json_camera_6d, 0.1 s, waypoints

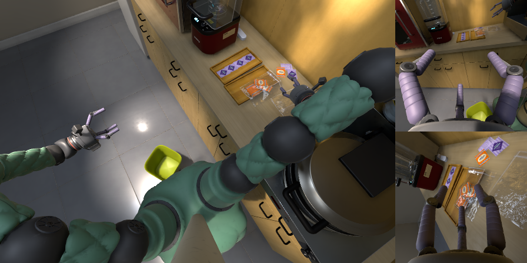R 435 -227 844, -8 -64 76, 96 15 23, 60. L -352 -45 740, 78 -55 30, 62 57 -54, 102. Camera 1717, 0 -38 -93
{"right": {"position": [0.435, -0.227, 0.844], "rotation": [0.261, -0.750, -0.608, 0.962, 0.151, 0.227], "gripper": 0.060}, "left": {"position": [-0.352, -0.045, 0.740], "rotation": [-0.123, -0.605, -0.787, 0.617, 0.575, -0.538], "gripper": 0.102}}

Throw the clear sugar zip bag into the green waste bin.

{"right": {"position": [0.490, -0.215, 0.898], "rotation": [0.500, -0.703, -0.506, 0.856, 0.490, 0.165], "gripper": 0.060}, "left": {"position": [-0.352, -0.045, 0.741], "rotation": [-0.123, -0.604, -0.788, 0.617, 0.575, -0.537], "gripper": 0.102}}
